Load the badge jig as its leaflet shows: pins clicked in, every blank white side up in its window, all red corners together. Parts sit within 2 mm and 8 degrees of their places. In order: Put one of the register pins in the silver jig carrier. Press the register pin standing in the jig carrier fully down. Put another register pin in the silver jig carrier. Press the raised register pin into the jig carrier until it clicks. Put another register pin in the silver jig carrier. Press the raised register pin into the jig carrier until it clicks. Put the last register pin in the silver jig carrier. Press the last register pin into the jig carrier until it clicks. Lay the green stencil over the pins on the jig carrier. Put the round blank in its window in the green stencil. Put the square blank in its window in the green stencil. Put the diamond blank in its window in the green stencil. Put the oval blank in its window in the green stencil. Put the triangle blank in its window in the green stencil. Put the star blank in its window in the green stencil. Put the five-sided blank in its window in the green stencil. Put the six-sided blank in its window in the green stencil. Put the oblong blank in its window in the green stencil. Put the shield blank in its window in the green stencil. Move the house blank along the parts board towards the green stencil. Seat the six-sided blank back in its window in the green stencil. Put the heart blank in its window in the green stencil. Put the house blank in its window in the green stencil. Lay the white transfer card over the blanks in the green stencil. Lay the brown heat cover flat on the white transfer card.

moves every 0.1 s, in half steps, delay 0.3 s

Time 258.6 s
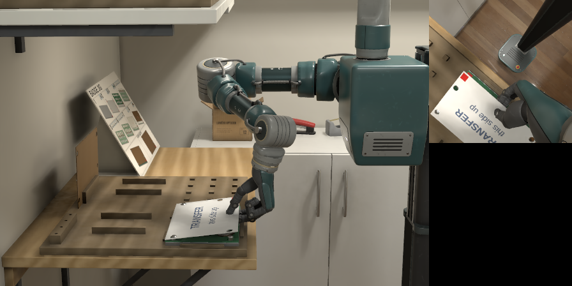C514 R509635633421561509562578512000t515541623i523554625m507551625r490543556l478542551e502568693

Rt499488501i500499500m500499500
Rt497482503i500499500m500499500
Rt497480503
Rt497479502
Rt497479500i500501500
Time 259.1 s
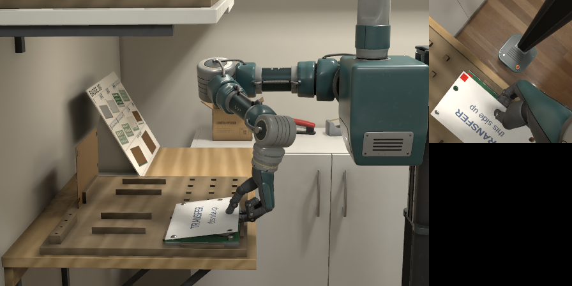C514 R509635633421561509562578512000t515538623i523554625m507551626r490543556l478542551e502568693

Rt497481499
Rt498485498
hold
hold
R501498499500500492500t499498500
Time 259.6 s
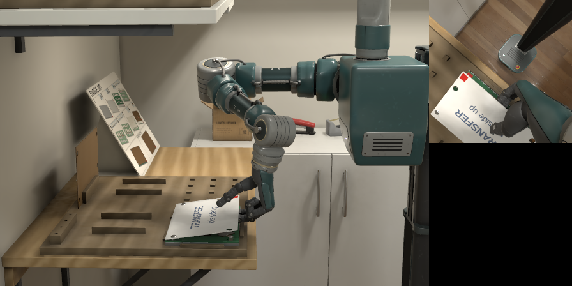C514 R509635633421561510562578512031t510506626i523554625m507550625r490543556l479542551e502568693

R500496497500500482500
R499496499497500470500
R499496499498500462500
R499496499498500462500m500501500
R500496497499500466500
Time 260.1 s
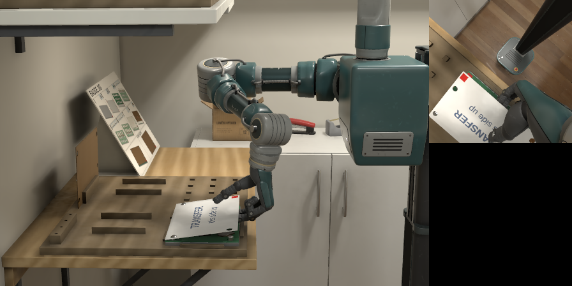C514 R509635633426566510567573512040t509497624i523554625m507550625r490543556l479542551e502568695

R506498497498500477500
R510500496499500490500
R513500496
R514500498
R514500498
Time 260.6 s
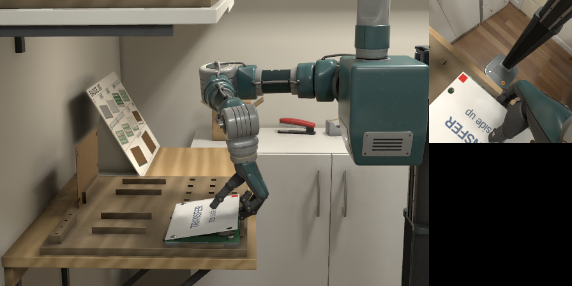C514 R510635633449586508586550511040t508497624i523555625m507551625r490543556l479542551e503571701

R511500498
R511500498
R511502498
R513504496
R513504496
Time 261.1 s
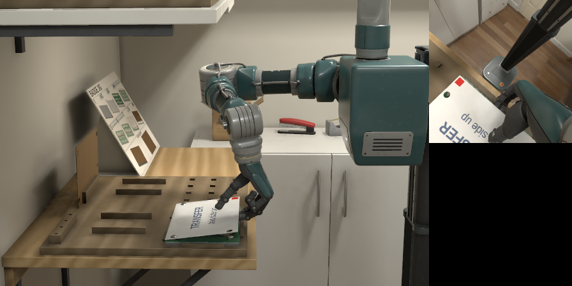C514 R513635633450586508586549510040t508497624i523555625m507551625r490543556l479542551e503572701

R514496498
R514484498t500499500
R514464498t500498500
R511452498
R507456496
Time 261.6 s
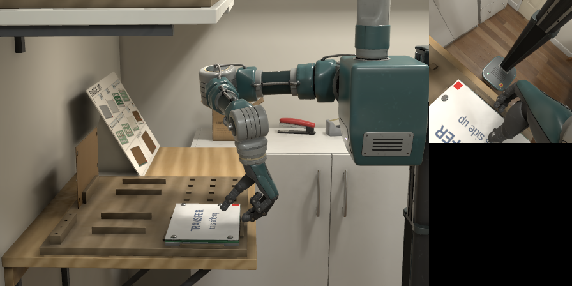C514 R516635633450586508586549511041t508497624i523555625m507551625r490543556l479542551e503572700

R506468497
R504484499
hold
R501500499
hold
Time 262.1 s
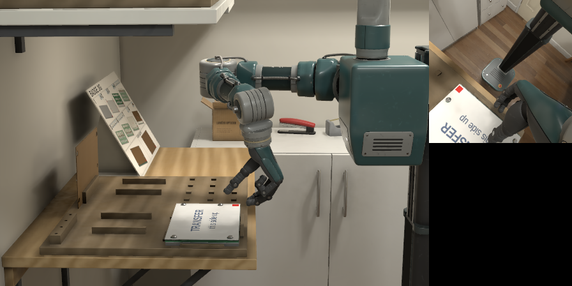C514 R518625633450586508586550511043t508495624i523555625m507551625r490543556l479542551e503567700

hold
R502494496
R502486496
R501480499
R501478499
R501480499
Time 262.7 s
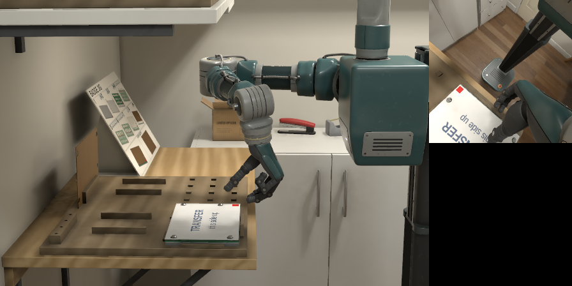C514 R518624632450586508586549510043t508495624i523555625m507551625r490543556l479542551e503567700

R501484499
R501492499
hold
hold
Rt503498500i500506500m500505500r500498504l500500503
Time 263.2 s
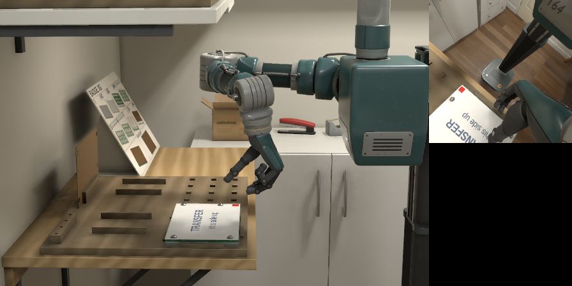C514 R518619633450586508586550510042t508495624i523555625m507551625r490543556l479542551e503564700

Rt505498500i500512501m500510500r500499504l500499503
R503498497t505493499i501524501m500522501r500498507l501498506
Rt504494499i500528501m499524501l500499503
Ri500524500m499532500r500500504
Ri500520499m499524500r500500502l500500502
Ri500519498m500525499r500500502
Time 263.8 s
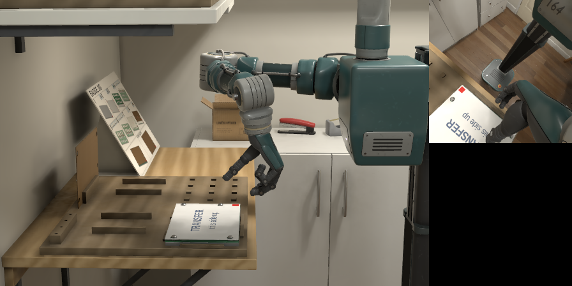C514 R518619633450586508586549510063t513491624i524571626m507566626r490541561l479540555e503564700

Ri500515499m500518499r500500502
Ri500509499r500500502l500500501
hold
Ri500501500m500501500l500499501
Rt500502501i500498501m500499500
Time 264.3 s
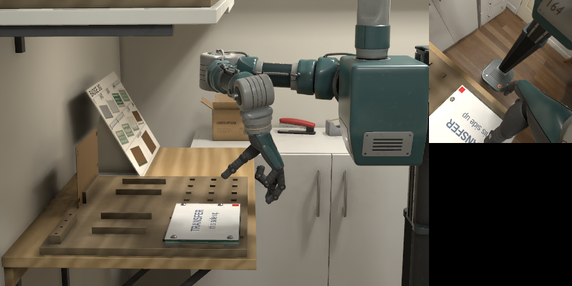C514 R518619633450586508586549511096t515488623i524604625m506604626r490541565l478540558e503564700

R496498501501504499500t500510501i500492501m500494500e501494510
R487496506500512497500t500516501i500488501m500488500e505492514
R472492517499528496500t500513501i500488500m500488500
R456486529496546493500i500490500m500488500
R438482542496560490500i500489500m500488500
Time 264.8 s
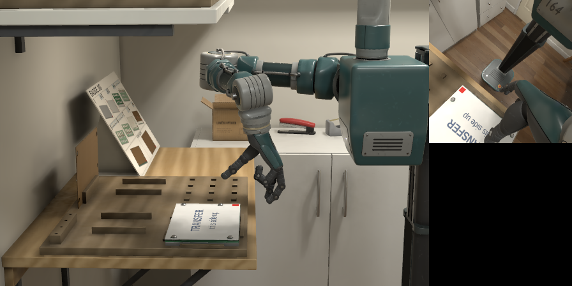C514 R517619633451586509587549509094t515492624i523600626m506603625r490541566l478539559e503563700

R428480551495570488500t500501498i500489500m500488500
R422478554493576490500t500507499i500489500m500488500
R421476555492576491500t500509500i500489500m500488500e532500565
R421476555489576494500t500510500i500488500m500488500e535496563
R422478557488576495500t500511500i500489500m500488500e535494557
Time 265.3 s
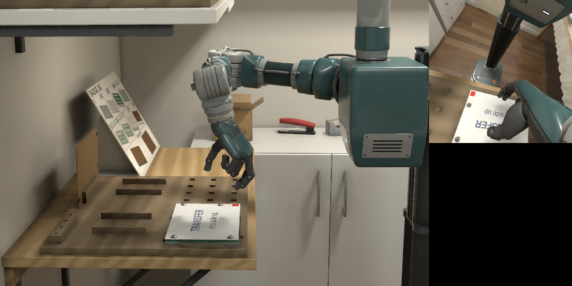C514 R503615644468591526583541463063t515504625i523582626m506584625r490541566l478539559e508564714

R423478558488578495500t500510500i500494500m500495500
R420476558487578498500t500510500i500497500m500496500
R420476558487576501500t500501500i500498500
R422476560487576504500t501508498i500494498m500493498r500500498l501500499
R425478560488576505500t500503500i500499500m500499500r500499500l501500500e532494536
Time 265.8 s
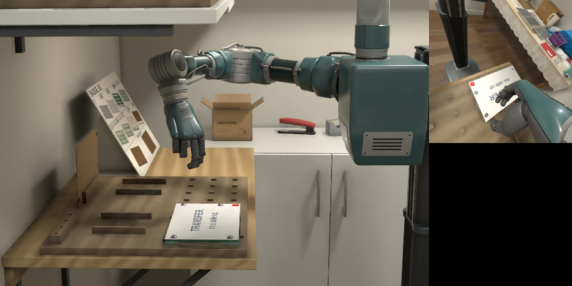C514 R482609660496596529539529413033t515520625i523567626m506568625r490541566l478539559e517563730

R425478560487576506500t500506499i500499499m500498499e531490531
R425476560488576508500t501511498i499497499m500496499r500500498l500500499
R426476561490576509500t500501500i500501500m500501500r500501500l500500501
R426476558492576512500i500503501m500503501
R428478557494578514500r500500502
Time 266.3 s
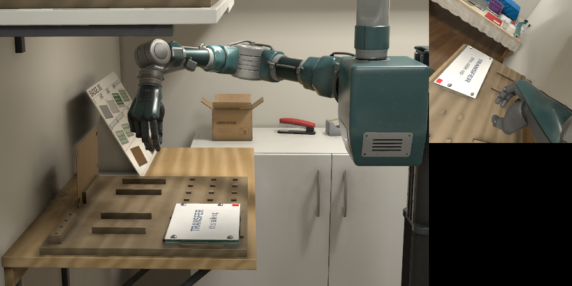C514 R461603677509599514471516406022t515527624i523564625m506565625r490540566l479539559e525562740

R425478554496578514500
R421480552496576514500e496482496
R416486541499574511500e477480478
R408494529501572510500e460478458
R413502517503562506500
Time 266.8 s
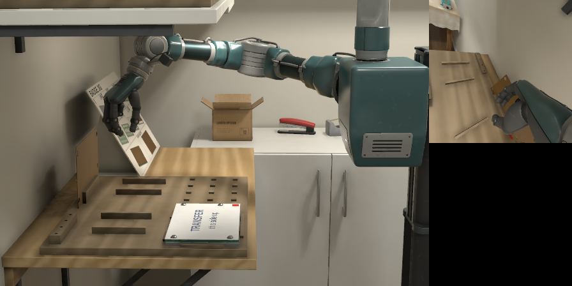C514 R441597693505600501415505448024t515528624i523566625m506566625r490540566l479539560e530561744

R427508506503548503500
R452510497503530503500
R476510497504516502500
R494508497
R502504496
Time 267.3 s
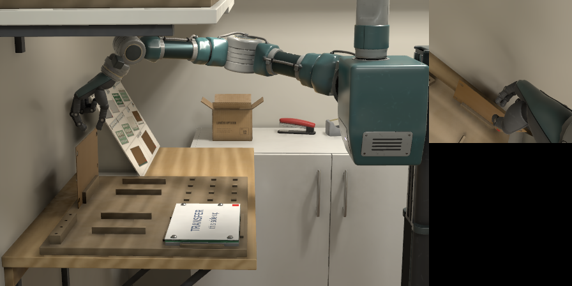C514 R419597699500600499400500500024t515527624i523566625m506567625r490540566l479539560e520556734

hold
hold
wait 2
R503506497
R503514497
R501524499
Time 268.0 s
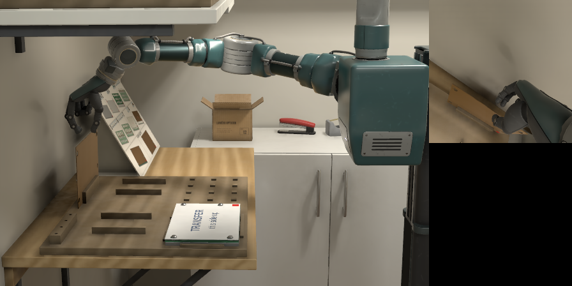C514 R417598700500600500400500505024t515527624i523566625m506567625r490540566l479539560e518556730

R500528497
R503526497
R503518497
R503508497
hold
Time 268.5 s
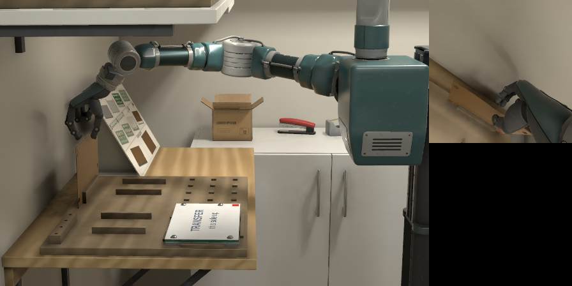C514 R416603700500600500400500504024t515527624i523566625m506567625r490540566l479539560e518559731

R503498497
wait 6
Rt500505500i500495500m500495500
hold
Ri500495500m500495500
Rt500504500i500494500m500495500
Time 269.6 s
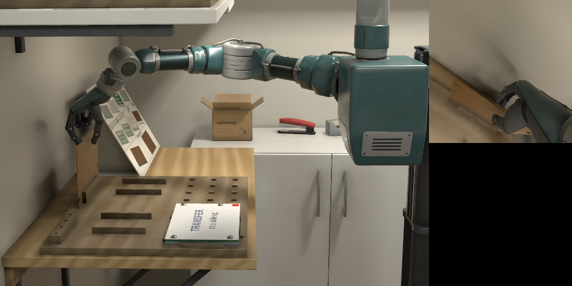C514 R416606699500600500400500504024t515527624i523566625m506567625r490540566l479539560e518560731

Rt500503500i500495500m500495500
Rt500503500i500494500m500495500
Rt500504500i500494500m500495500
Rt500504500i500494500m500495500
Rt500504500i500495500m500495500
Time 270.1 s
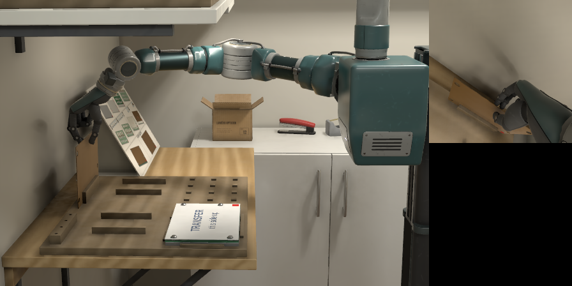C514 R416606699500600500400500504010t515534624i523558626m506559626r490540566l479539560e518560731

Rt500504500
Rt500503499i500496499m500498499
Rt501511496i498493497m500495497r500500498l500500498
R503498497t502519492i497489495m499491495r500500497
Rt502522491i497489495m499491495l501500497
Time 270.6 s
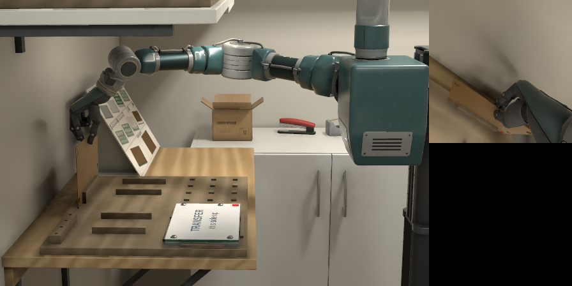C514 R416606699500600500400500504000t515538625i524552626m506552626r490540566l479539560e518560731

Rt502522491i497488495m499490495r500500497l501501497
Rr500500497
Rr500500497l500500498
R501492499m499491495r500500497l500500498
R501488499
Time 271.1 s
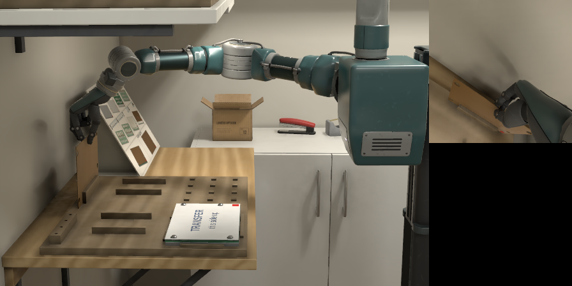C514 R416606699500600500400500504000t515539624i525551626m506551625r490540563l479539557e518560731

R503480497r500500497l500501498
R504472496
R504462496t503522491r500501498l500501498
R504458496499500499500
R509460498499500496500
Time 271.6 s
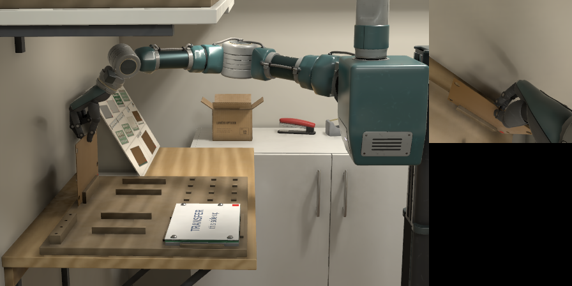C514 R416604700500600500400500505000t515539624i525550626m506551625r490540559l479540554e518559731

R516466494499500487500r499501499l500501499e494476484
R528480486499500474500
R540492475498500464500
R549508461500500455500r500501499
R556518449500500449500
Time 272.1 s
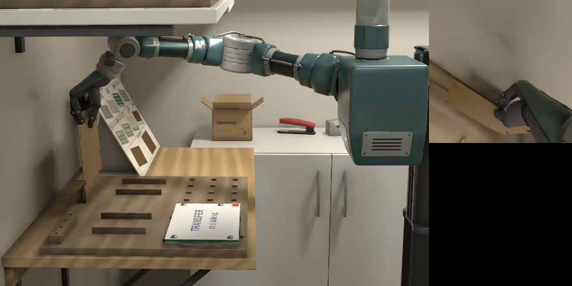C514 R418595699504600499400504505000t516539624i525550626m506551625r490541557l478541552e517555729

R561526437497500449500
R563530433497500452500
R565534428498500456500
R565536426498500459500
R563536424499500460500e478524452
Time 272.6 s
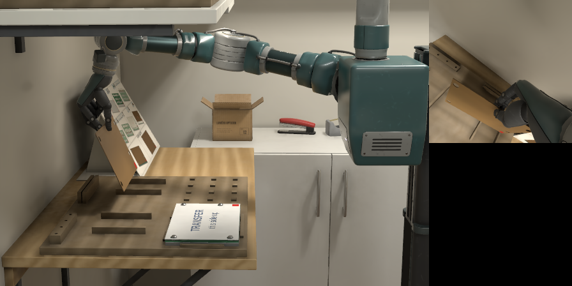C514 R432597689543590497410543504000t516540624i525550626m506551625r490542556l478542551e511553718

R563534424499500463500e482522457
R562530423499500466500e482526457
R562524425497500467500i495488494r500501500e485526460
R561520427497500470500
R559518425499500472500
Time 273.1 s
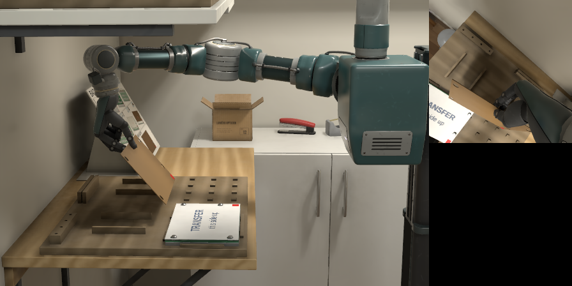C514 R449606669573569496431573503000t516539624i525550626m506551625r490542556l478542551e506558707

R561516424499498472500
R559516425500498473500
R553514433500500476500
R545510443498500480500e496514469
R535508461499500484500e496500474
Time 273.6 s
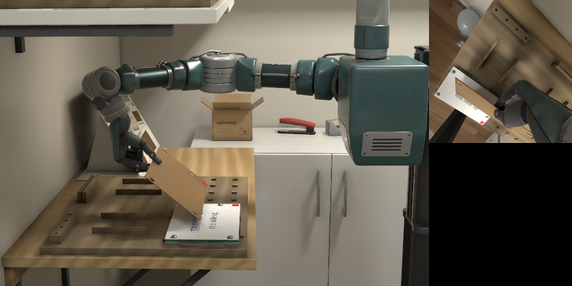C514 R466611650589546496454589501000t515539624i521551625m506551625r490543556l478542551e503565698

R523504474499502490500e495494483
R512502486t503522490i499487495m499492496
hold
hold
hold
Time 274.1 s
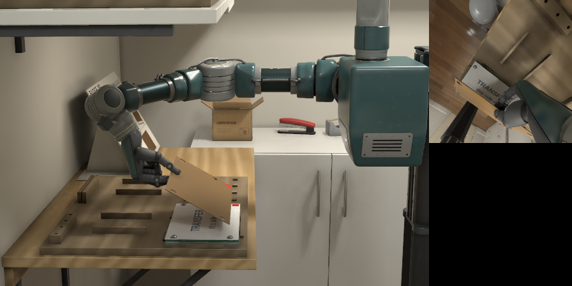C514 R476613637595531495469595501000t515539624i521551625m506550625r490543556l478542551e502568692

hold
hold
hold
hold
hold
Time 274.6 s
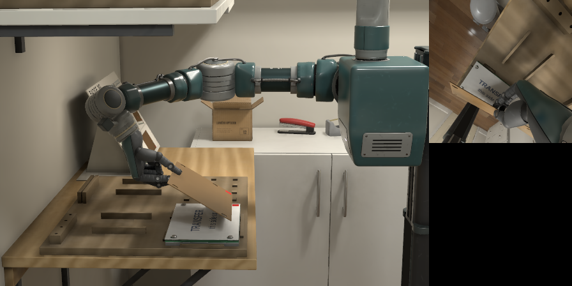C514 R476613636595531495469595501000t515539624i525549625m506551625r490543556l478542551e502568692

R510504496503500500500
R516508494507500502500
R522512491508500503500
R526514490510498505500
R520516493
R509516495504500502500
R503516497
